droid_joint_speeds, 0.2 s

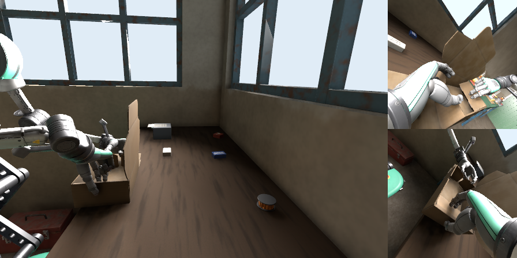R joints 53 41 -63 85 94 -60 -70, 496 -99 58, 15 6 -99, -8 100 5, 45, tips 15 20 124, 24 78 125, 6 81 125, -10 40 64, -22 40 57. L joints 5 21 -9 80 126 -47 -26, 489 113 78, 6 -100 -4, -99 -5 -13, 59, tips 19 -11 125, 23 -85 126, 8 -86 125, -10 -40 65, -21 -39 59. Torso joints 306. Base. Camera 726 -611 360, 9 96 -25, 100 -8 2

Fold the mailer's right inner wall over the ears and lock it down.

[0.17, 0.08, -0.39, 0.36, -0.79, 0.29, 0.61, 0.61, 0.001, 0.006, 0.000, 0.002, -0.011, 0.000, 0.001, -0.008, 0.000, 0.000, 0.000, 0.000, 0.004, 0.000, -0.005, 0.00, -0.01, 0.00, -0.02, 0.00, -0.01, -0.02, 0.37, 0.000, 0.000, 0.000, 0.000, 0.000, 0.000, 0.000, 0.000, 0.000, 0.000, 0.000, 0.000, 0.000, 0.000, 0.000, 0.006, 0.000, 0.000, 0.00]
